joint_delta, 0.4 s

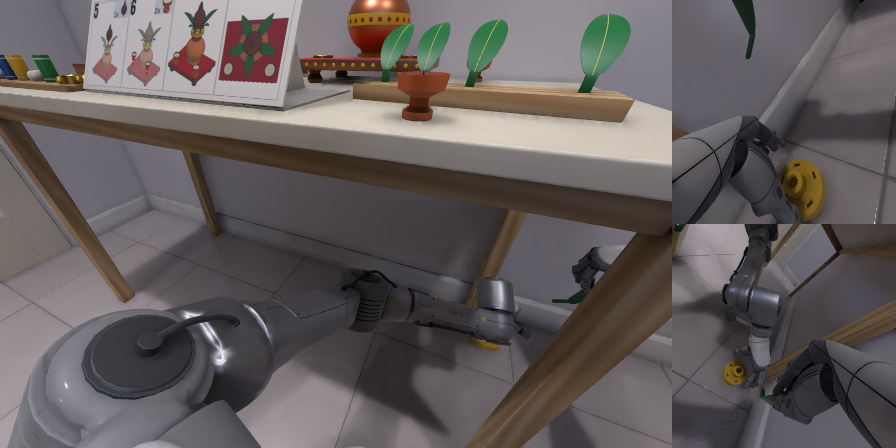R joints 83 38 -74 49 124 -64 -81, 819 -157 316, 25 3 -97, -9 100 1, 0, tips 17 43 134, 25 56 134, 6 59 134, -11 55 132. L joints 60 13 -72 57 32 -47 51, 779 -32 94, 3 3 -100, -94 34 -2, 101, tips 9 8 134, 25 -108 136, 6 -111 135, -12 -111 131. Torso joints 60. Base. Head 38 34. Camera 124 54 778, 65 51 -56, 62 -79 0

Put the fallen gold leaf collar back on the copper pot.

Rt502509497i498492496m500496498r500501500 L496500499498488505506501t500499500i500497499m500500500r500500500 B500500500
